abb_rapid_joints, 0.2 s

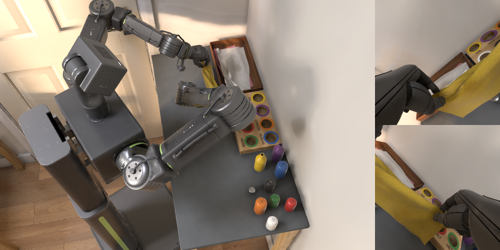R joints 120 13 -128 126 56 -73 136, 459 -28 138, 14 3 -99, 97 -21 13, 0, tips 15 52 100, 13 63 105, 5 40 56, -8 36 47, -18 35 43. L joints 91 55 -99 123 44 -63 66, 527 155 146, 15 3 -99, -96 26 -14, 0, tips 13 -37 103, 13 -49 104, 6 -38 53, -9 -36 47, -18 -35 43. Torso joints 687. Base. Camera -18 -672 1311, 25 46 -85, 83 -56 -6
T_ROB_R: MoveAbsJ [120.3,12.5,-127.6,126.3,55.7,-73.3,135.6], vmax, fine, tool0;
T_ROB_R: g_MoveTo 0.0;
T_ROB_R: Set_thumb [14.8,52.3,99.9];
T_ROB_R: Set_index [12.5,63.0,105.2];
T_ROB_R: Set_middle [5.2,40.1,56.0];
T_ROB_R: Set_ring [-8.5,35.8,46.7];
T_ROB_R: Set_little [-18.1,35.0,43.0];
T_ROB_L: MoveAbsJ [91.2,54.5,-98.7,122.7,43.6,-62.5,65.5], vmax, fine, tool0;
T_ROB_L: g_MoveTo 0.0;
T_ROB_L: Set_thumb [13.3,-36.6,102.8];
T_ROB_L: Set_index [13.4,-48.7,104.1];
T_ROB_L: Set_middle [5.7,-37.7,52.7];
T_ROB_L: Set_ring [-8.5,-36.1,47.0];
T_ROB_L: Set_little [-18.3,-35.2,42.9];
Set_torso [687.1];
Set_base [0.0,0.0,0.0];

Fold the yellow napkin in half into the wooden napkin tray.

T_ROB_R: MoveAbsJ [120.6,12.5,-127.4,127.0,55.7,-73.7,136.1], vmax, fine, tool0;
T_ROB_R: Set_thumb [14.5,58.2,97.2];
T_ROB_R: Set_index [14.0,50.1,102.5];
T_ROB_R: Set_middle [5.2,39.7,55.1];
T_ROB_R: Set_ring [-8.9,35.3,47.2];
T_ROB_R: Set_little [-17.8,35.1,43.0];
T_ROB_L: MoveAbsJ [91.3,54.8,-98.6,123.6,43.4,-63.0,65.9], vmax, fine, tool0;
T_ROB_L: Set_thumb [14.5,-46.0,99.0];
T_ROB_L: Set_index [15.5,-38.8,100.8];
T_ROB_L: Set_middle [5.7,-37.8,52.7];
T_ROB_L: Set_ring [-9.0,-35.5,46.6];
T_ROB_L: Set_little [-17.9,-34.8,43.0];
Set_base [18.6,0.2,1.4];
